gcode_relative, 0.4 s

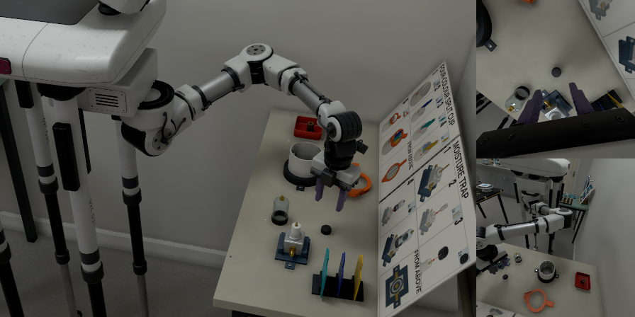R 705 0 110, -1 0 -100, 89 -46 -1, 50. Base. Camera 635 -1119 1037, -12 80 -59, 98 18 4

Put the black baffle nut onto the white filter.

G91 G1 X3.8 Y4.2 Z-55.3 A0.0 B0.3 C4.2 S50.0
